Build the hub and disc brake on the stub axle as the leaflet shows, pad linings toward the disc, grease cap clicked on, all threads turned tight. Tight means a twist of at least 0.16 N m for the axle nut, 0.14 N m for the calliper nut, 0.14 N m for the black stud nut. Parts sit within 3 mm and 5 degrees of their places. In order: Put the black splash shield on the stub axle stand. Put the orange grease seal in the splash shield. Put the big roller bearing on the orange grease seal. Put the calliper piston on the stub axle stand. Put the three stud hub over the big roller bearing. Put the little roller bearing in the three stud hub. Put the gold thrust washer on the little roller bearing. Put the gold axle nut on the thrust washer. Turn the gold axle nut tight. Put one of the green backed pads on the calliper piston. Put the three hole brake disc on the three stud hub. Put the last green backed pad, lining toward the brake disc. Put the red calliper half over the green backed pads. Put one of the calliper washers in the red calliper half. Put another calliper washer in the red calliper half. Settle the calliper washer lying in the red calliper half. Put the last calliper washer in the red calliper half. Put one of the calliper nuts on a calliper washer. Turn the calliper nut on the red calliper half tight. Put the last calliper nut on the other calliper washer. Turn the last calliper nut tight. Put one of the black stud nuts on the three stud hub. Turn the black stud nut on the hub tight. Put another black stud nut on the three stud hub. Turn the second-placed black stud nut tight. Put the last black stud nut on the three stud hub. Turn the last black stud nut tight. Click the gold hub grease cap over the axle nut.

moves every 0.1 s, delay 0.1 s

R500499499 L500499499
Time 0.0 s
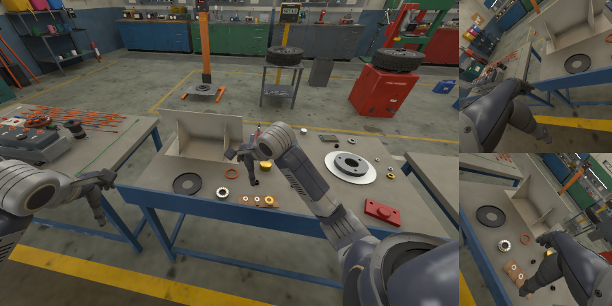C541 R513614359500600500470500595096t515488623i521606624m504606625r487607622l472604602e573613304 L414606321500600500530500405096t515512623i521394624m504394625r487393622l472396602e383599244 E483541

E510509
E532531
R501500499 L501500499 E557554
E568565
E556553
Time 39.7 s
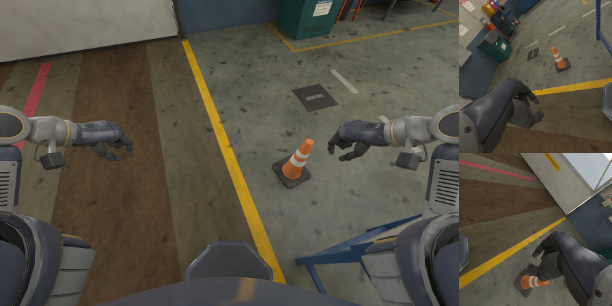C557 R576610320500600500429500570006t515532625i515562625m507543574r490540566l479539559e604610247 L421611319500600500430500429007t515469624i516437625m506456574r490460566l478461560e387602241 E500557

B517500496
B512499497
B507500498
hold
B503500500
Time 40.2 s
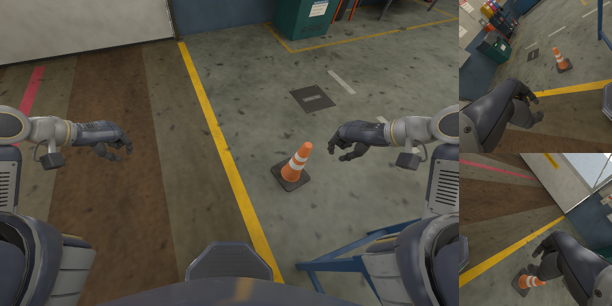C557 R576610320500600500429500570006t515532625i515562625m507543574r490540566l479539559e604610247 L421611319500600500430500429007t515469624i516437625m506456574r490460566l478461560e387602240 E500557

B508500500
B514500500
B518501499
B523501499
B528501499
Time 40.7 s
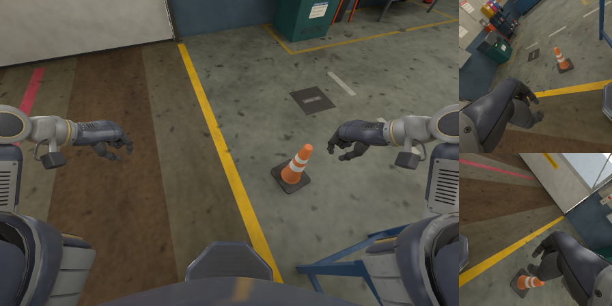C557 R576610321500600500429500570006t515532625i515562625m507543574r490540566l479539559e604610249 L421611320500600500430500429007t515469624i516437625m506456574r490460566l478461560e387602242 E500557

B533501499
B537501499
B541501499
B545501499
B549501499
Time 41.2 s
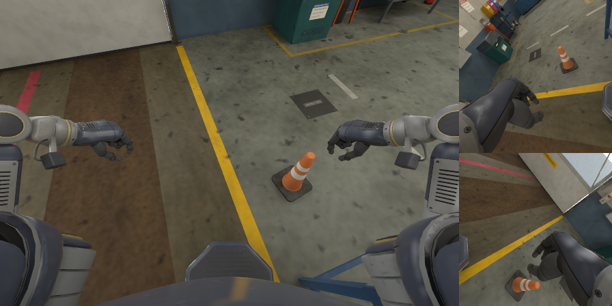C557 R576610321500600500429500570006t515532625i515562625m507543574r490540566l479539559e604610249 L421611320500600500430500429007t515469624i516437625m506456574r490460566l478461560e387602242 E500557

B552502499
B555502498
B558502498
B560502498
B562502498
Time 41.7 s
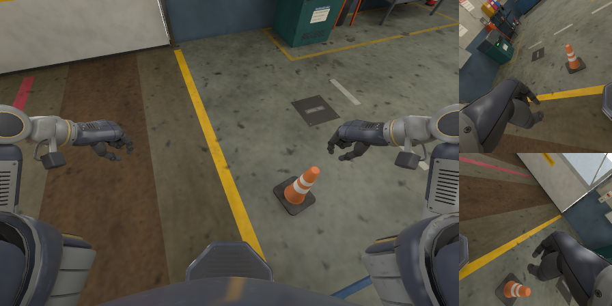C557 R576610321500600500429500570006t515532625i515562625m507543574r490540566l479539559e605610248 L421611320500600500430500429007t515469624i516437625m506456574r490460566l478461560e387602242 E500557

B563502498
B565502499
B566502499
B566502498
B565502498
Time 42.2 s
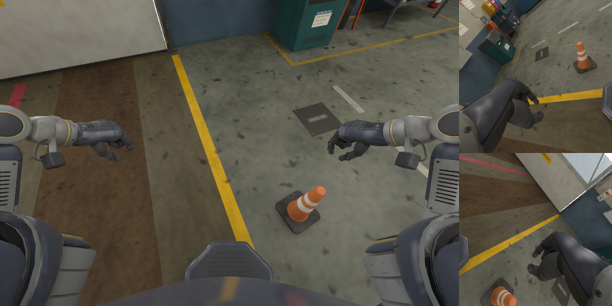C557 R576610321500600500429500570006t515532625i515562625m507543574r490540566l479539559e604610248 L421611320500600500430500429007t515469624i516437625m506456574r490460566l478461560e387602242 E500557

B565502498
B565502498
B564502498
B562501498
B559501499
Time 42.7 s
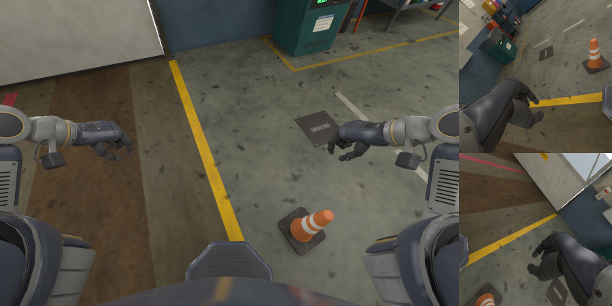C557 R576610320500600500429500570006t515532625i515562625m507543574r490540566l479539559e604610248 L421611320500600500430500429007t515469624i516437625m506456574r490460566l478461560e387602241 E500557

B557502499
B554502498
B551502498
B548502499
B545501499
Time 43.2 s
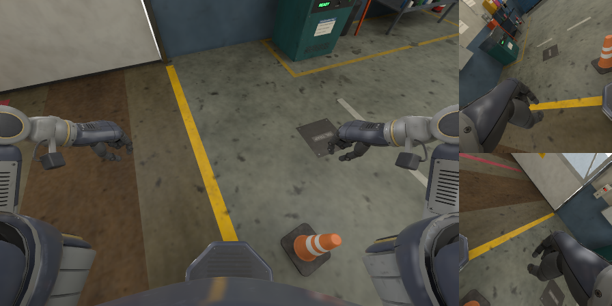C557 R576610320500600500429500570006t515532625i515562625m507543574r490540566l479539559e604610247 L421611319500600500430500429007t515469624i516437625m506456574r490460566l478461560e387602241 E500557

B540501499
B536501499
B531501499
B527501499
B522501499
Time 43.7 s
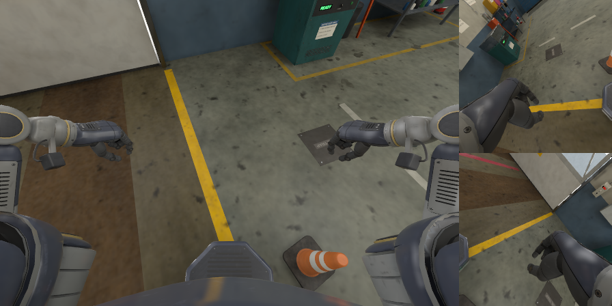C557 R576610320500600500429500570006t515532625i515562625m507543574r490540566l479539559e604610247 L421611319500600500430500429007t515469624i516437625m506456574r490460566l478461560e387602240 E500557

B517500500
B512500500
B507500500
hold
B503501497
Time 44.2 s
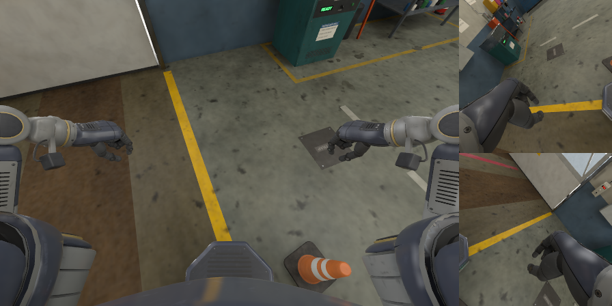C557 R576610320500600500429500570006t515532625i515562625m507543574r490540566l479539559e604610247 L421611319500600500430500429007t515469624i516437625m506456574r490460566l478461560e387602240 E500557

B508501493
B513501488
B518502485
B523503481
B528503477
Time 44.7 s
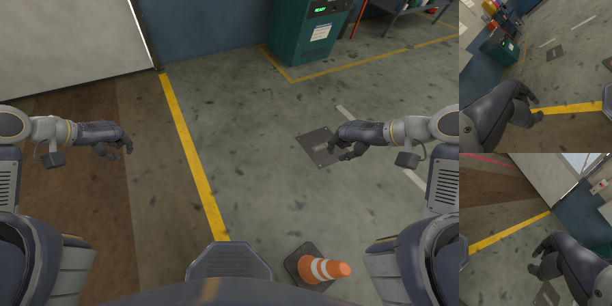C557 R576610321500600500429500570006t515532625i515562625m507543574r490540566l479539559e604610249 L421611320500600500430500429007t515469624i516437625m506456574r490460566l478461560e387602242 E500557

B532503473
B536503470
B540503466
B543504463
B547504460
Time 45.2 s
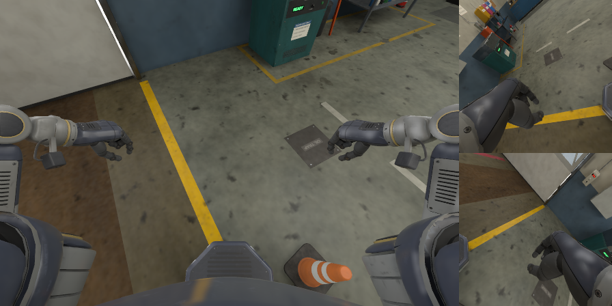C557 R576610321500600500429500570006t515532625i515562625m507543574r490540566l479539559e605610249 L421611320500600500430500429007t515469624i516437625m506456574r490460566l478461560e387602242 E500557

B551504458
B554504455
B556505452
B559505450
B561504448
